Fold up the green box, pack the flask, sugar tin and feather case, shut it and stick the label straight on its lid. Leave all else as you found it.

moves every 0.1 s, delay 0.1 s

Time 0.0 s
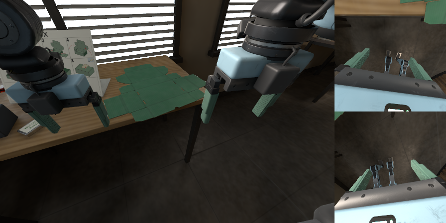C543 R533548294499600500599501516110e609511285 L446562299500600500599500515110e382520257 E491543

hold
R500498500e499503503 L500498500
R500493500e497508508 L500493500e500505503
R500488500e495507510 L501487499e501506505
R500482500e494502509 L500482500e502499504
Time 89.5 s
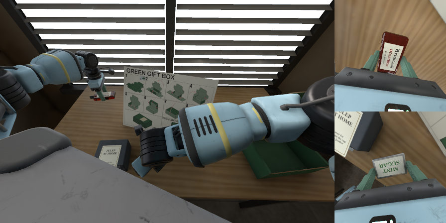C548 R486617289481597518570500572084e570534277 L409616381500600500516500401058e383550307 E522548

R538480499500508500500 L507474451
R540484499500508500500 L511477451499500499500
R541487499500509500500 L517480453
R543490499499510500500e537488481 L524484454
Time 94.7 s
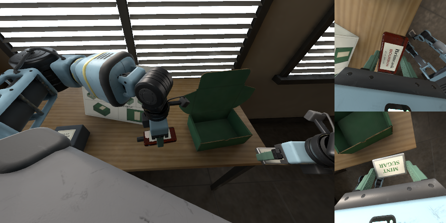C548 R585599286500597526600500498084e634527213 L493598306500600500516500401058e419544325 E522548

B499485498
B499489498
B500494499
hold
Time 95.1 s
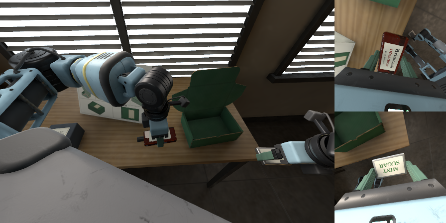C548 R584599286500597526600500498084e633527214 L493598306500600500516500401058e418544325 E522548

hold
hold
hold
hold
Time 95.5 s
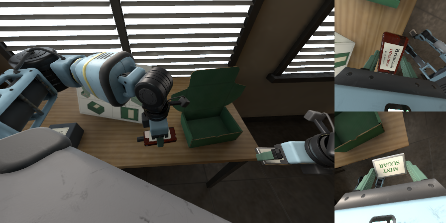C548 R585599285501597526600500498084e633527214 L493598306500600500516500401058e419544325 E522548

hold
hold
hold
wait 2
L519502509
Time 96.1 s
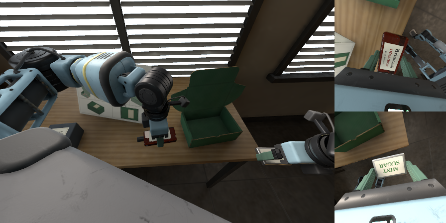C548 R585599286500597526600500498084e633527214 L493598306500600500516500401058e419544325 E522548

L538505517
L546507520
L546507521
L544507520
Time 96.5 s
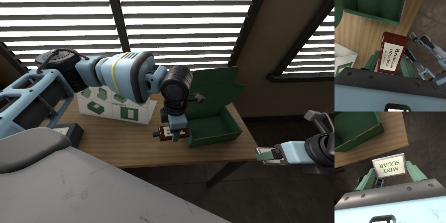C548 R584599285501597526600500498084e633527214 L511600313500600499516500401058e435546327 E522548

L543507519501499500500e540501499
L542507519e539500497
L541506518e540502494
L539507516e537504492
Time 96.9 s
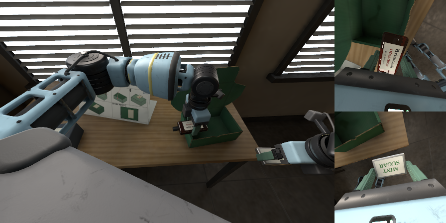C548 R584599286501597526600500498084e633527214 L530604321499600499516500401058e453547326 E522548

L538508515501500499500e537504491
L537509514
L537508514
L537507514
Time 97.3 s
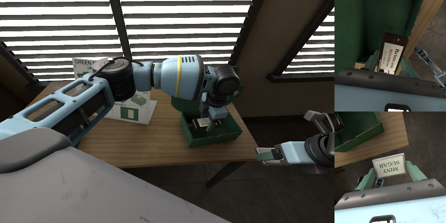C548 R585599285501597526600500498084e633527214 L546607327500600499516499401058e469550321 E522548

L534507513
L521504509
hold
hold
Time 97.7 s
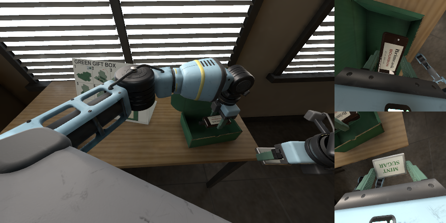C548 R584599286500597526600500498084e633527214 L555610331500600499516500401058e480551315 E522548

hold
L500515500
L500530499
L500535499
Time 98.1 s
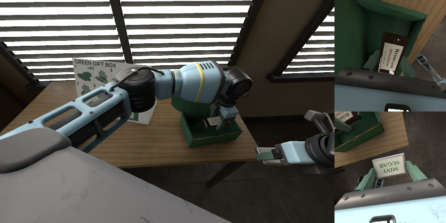C548 R585599286500597526600500498084e633527214 L555616331500600499517499401058e480555315 E522548

L500531501501499500500e503513496
L500527500
L499522500
L500520499
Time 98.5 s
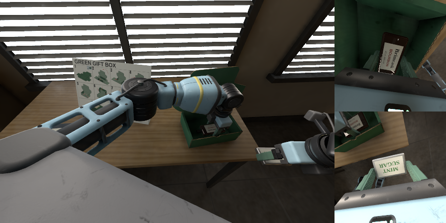C548 R584599285500597526600500498084e633527214 L555629331500600500518500402058e482561313 E522548

L500517500
L500509500
L500502500
hold
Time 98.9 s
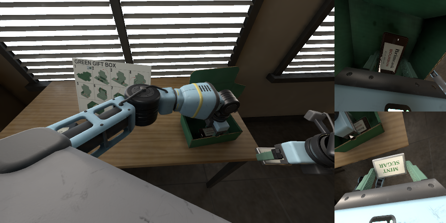C548 R585599286500597526600500498084e633527214 L555634331500600500518500402058e482564312 E522548

hold
hold
hold
L500500500500500500515
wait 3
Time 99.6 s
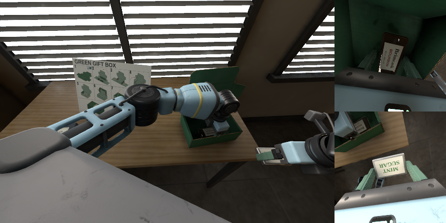C548 R585599285500597526600500498084e633527214 L555634331500600500518500402073e482564312 E522548

L500491500
L500475500
L500460501
L499451500e494472508
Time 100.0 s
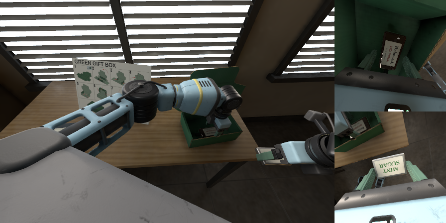C548 R585599285500597526600500498084e633527214 L555624331500600500518500402073e481559314 E522548

R495501510500499500500 L493451497500497500500e488471511
R485503528500497500500 L484457492499493500500e479476514
R479505540500496500500 L472469486499488500500
R478505542500496500500 L460481482499483500500
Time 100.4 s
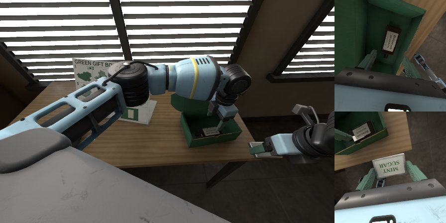C548 R579600296499597526600500502084e629526226 L548605328500600500527500404073e472548320 E522548

R478505540501496500500 L452489477499480500500
R478505541501496500500e477499541 L447490473499477500500
R477504543501496500500 L444491473499476501497
R477505543500496500500 L443492478499475501500e447494507
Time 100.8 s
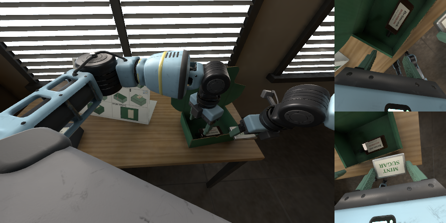C548 R569602314498597526600500508084e619526244 L526600317500600501557500418071e449546327 E522548

R478506543500496500500 L443493484498474501500e446494503
R478505543501496499500 L442494491497474501500e443497499
R479507541501496499500 L441496498496474501500e440499494
R482513536501497500500 L440498506496473501500
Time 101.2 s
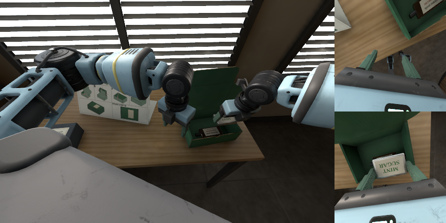C548 R560606333497597525599500514084e606531259 L501598314500600498584499446070e424545326 E522548

R486518531501498500500 L440497512496472501497
R491527523 L439498514496472502500
R495531516501499500500 L439498514496473502500
R498535511 L440498515496473501500
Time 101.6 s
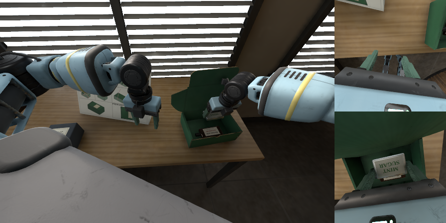C548 R555617344496597525599500517084e597540267 L474597319501600492599498485067e397546317 E522548

R499534508 L441498514496473501500
R500530505e490517507 L440499513496473500500
R500525503 L440499511496473499500
R500521501 L440499508496473499500
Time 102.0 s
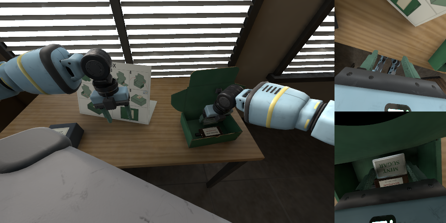C548 R554630346495596526599500517084e593549269 L447596325506599487596498527067e375546299 E522548

R500515500 L441500505495474498500
R500508499 L441502503496474496500
L440502501496474496500
L439502500496474496500e479499453
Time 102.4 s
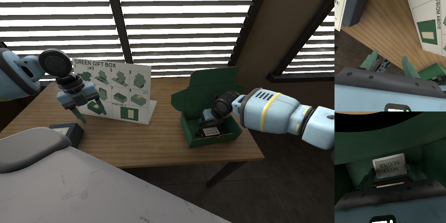C548 R554634346495596526599500517084e592551270 L421596327517597485578496563067e361545277 E522548

L440502500496474495500e484503456
L440502501496475495500
L440502501496475496500
L439503501496474496500
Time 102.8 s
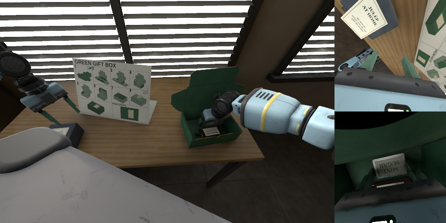C548 R554634346495596526599500517084e592551270 L395597327530595488547496588067e355545260 E522548

L439502501496474495500
L439502501496474495500e498502486
L449502501497478497500e499503491
L473501501498489499500
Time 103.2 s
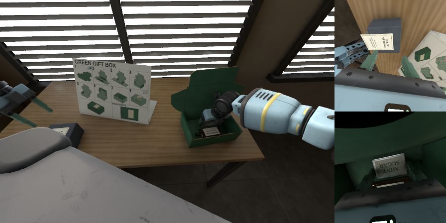C548 R554634346495596526599500517084e592551270 L369598328541591496511499599067e354545253 E522548

hold
hold
L501500500
hold
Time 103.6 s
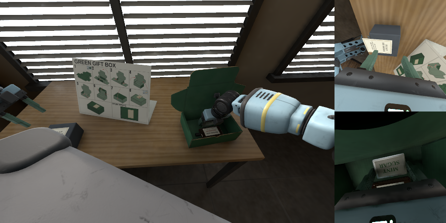C548 R554634346495596526599500517084e592551270 L367597328541591496509500600067e354545254 E522548

hold
R499500501
hold
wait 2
R500500500500500500490 L500501499500494499500
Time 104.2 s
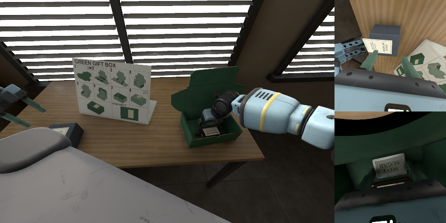C548 R554634346495596526599500517084e592551270 L367597328540591496509500600067e354545253 E522548

R500500500500500500516 L499502499501489498500
L498502498501488498500
R500497499 L499502498501488497500
R500484498 L499502498500488497500
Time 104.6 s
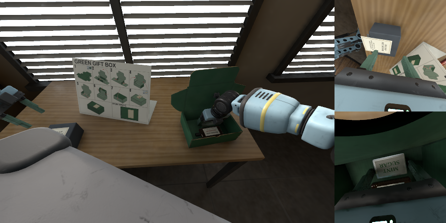C548 R554634346495596526599500517100e592551270 L367598327543590503495499600067e354545249 E522548

R501470496 L499502498500488498500
R502459489e514470492 L499502498501488498500
R503455480499500500500e518465488 L499502498501488498500e500504487
R507455476498504501500e521467484 L498501498501488498500
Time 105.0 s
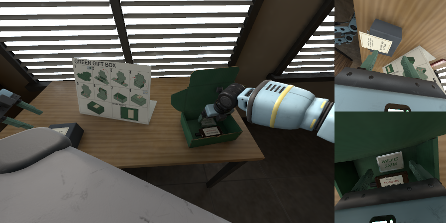C548 R554623344496596526599500517100e596544268 L367599327545589510479499598067e354545245 E522548

R511460474496509502500e521473482 L498502498500488498500
R517465475493516504500e518477483 L498501498500488497500
R522472476491523506503 L499502498501489498500
R525477476489528507500 L499501499501493499500
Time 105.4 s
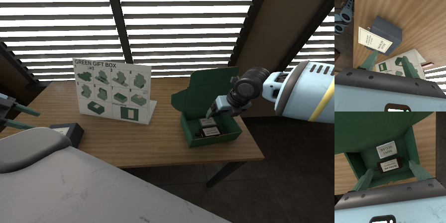C548 R560603332496598520600504499100e607529258 L366600326545587520459500591067e354546238 E522548

R527478476487531507500
R528479476487532507500e514490484
R527479477487532507500e514488482
R527479476487531507500
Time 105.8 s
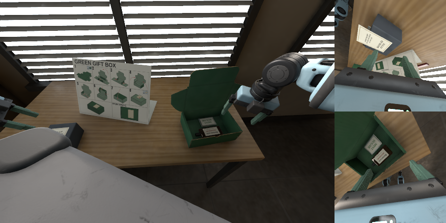C548 R571594323492599507590510458103e612526252 L366600326545586523455500589067e354546237 E522548

R527479476488531507504
R527478477488531507500
R526478478487531507500e513493478
R525478478487532507500e512492478
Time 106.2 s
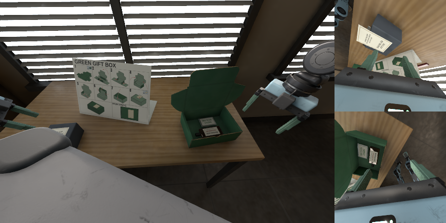C548 R584584311480598493554505416107e620522241 L366600326545586523455500589067e354546237 E522548

R525478478488532506503e512493477
R526479478488531507500
R524480480488529507500
R515487488493518504500
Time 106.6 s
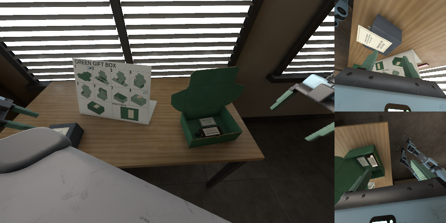C548 R595574301466593488509491401110e626520230 L366600326545587523455500589067e354546237 E522548

R505496496
hold
hold
hold
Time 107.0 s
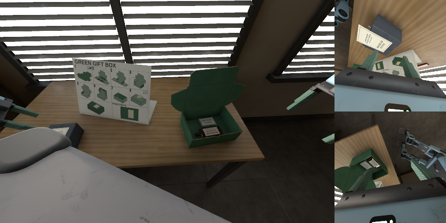C548 R598571299463592488499487401110e626520229 L366600326545587523455500589067e354546237 E522548

B499502499
B498506496
B497511493
B495515490
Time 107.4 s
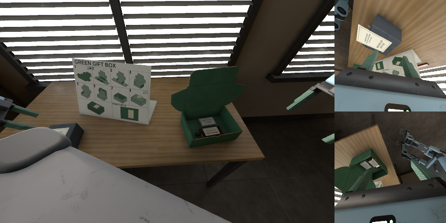C548 R597572299463592488499487401110e625520229 L365600326545587523455500589067e353546238 E522548

B494519487
B493522485
B492526483
B491529481
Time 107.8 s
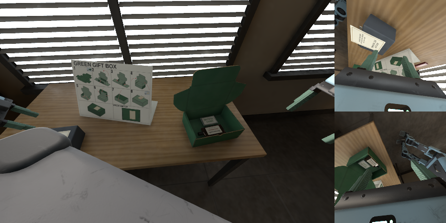C548 R597572299463592488499487401110e625520228 L366600326545587523455500589067e352546238 E522548

L499501500 B491531478
B490533477
B489536476
B489537475
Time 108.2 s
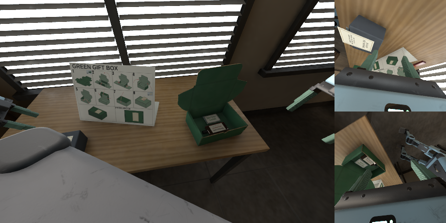C548 R597572299463592488499487401110e624520228 L366600326545587523455500589067e352546239 E522548

B489537475
B488538475
B488538475
B489537475
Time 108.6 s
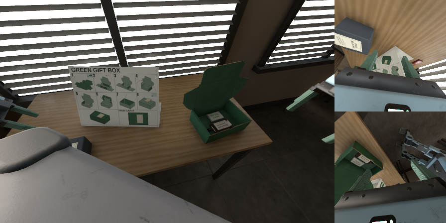C548 R597572299463592488499487401110e624520227 L366600326545587523455500589067e352546239 E522548

B489535476
B490534477
B490532478
B491529480
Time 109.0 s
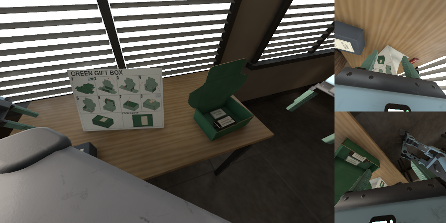C548 R597572299463592488499487401110e625520228 L366600326545587523455500589067e352546239 E522548

B492526482
B493523484
B494520487
B495516490
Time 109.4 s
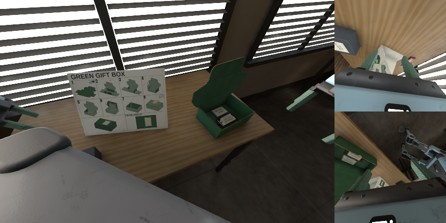C548 R598571299463592488499487401110e626520228 L366600326545587523455500589067e353546238 E522548

B496511492
B497507495
hold
hold
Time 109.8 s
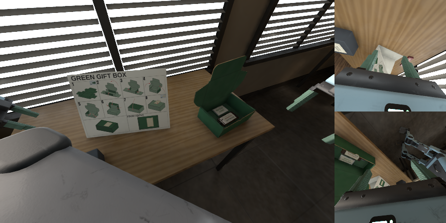C548 R598571299463592488499487401110e626520229 L366600326545586523455500589067e354546237 E522548

hold
hold
hold
hold
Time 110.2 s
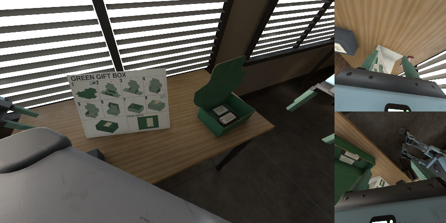C548 R597572299463592488499487401110e626520229 L366600326545587523455500589067e354546237 E522548

hold
hold
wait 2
L498503521
L496506541
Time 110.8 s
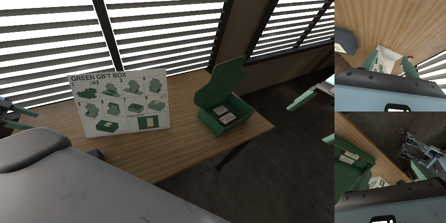C548 R597571299463592488499487401110e626520229 L365600327545586523455500589067e354546237 E522548

L496507550
L495507550
L496507548500500501500
L498506546
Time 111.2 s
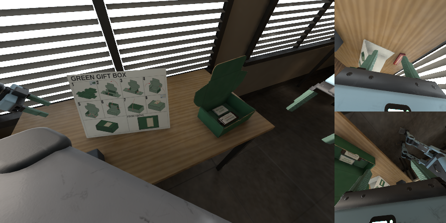C548 R597572299463592488499487401110e626520229 L364604350545586522456500590067e356546264 E522548

L503506543
L508507539
L514508534
L519508530
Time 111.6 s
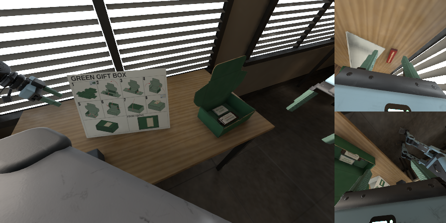C548 R597572299463592488499487401110e626520229 L367607368545586522456500590067e363547282 E522548

L523508526
L525508525
L526508525
L526507525
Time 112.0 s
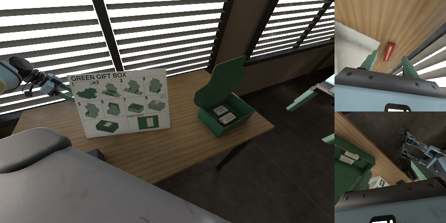C548 R597571299463592488499487401110e626520229 L378610379545586522456500590067e370549293 E522548

L526508524e518501523
L524508522
L515503515
L505502504500500501500
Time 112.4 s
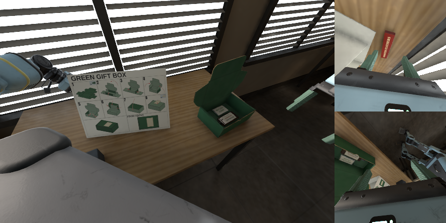C548 R597572299463592488499487401110e626520229 L388613388545586522455500590067e377549301 E522548

L500500500
hold
L501502500500500500497
L510512502501500499496
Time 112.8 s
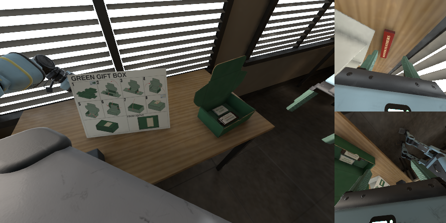C548 R597571299463592488499487401110e626520229 L388613388545587522455500590064e377549302 E522548

L519523503501501498497
L521527503501502498500
L519527503501501499497
L515524503501500499500
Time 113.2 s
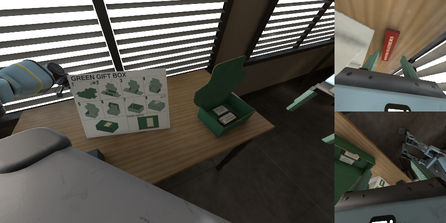C548 R597572299463592488499487401110e626520229 L397624389547585523457500590058e380554304 E522548

L510521502500500499497
L506519502
L504517502
L502511501
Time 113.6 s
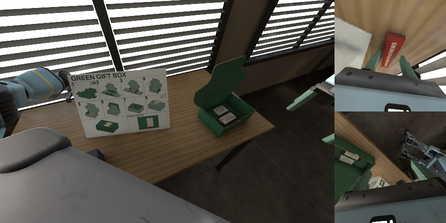C548 R597571299463592488499487401110e626520229 L400633390548585523457500590055e384558306 E522548

hold
hold
L500500500500500500497
L500500500500500500496
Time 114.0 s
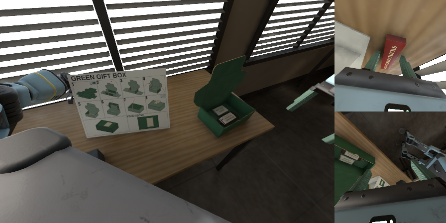C548 R597571299463592488499487401110e626520229 L400634390548585523457500590052e384559307 E522548

L500500500500500500497
hold
L500500500500500500497
hold
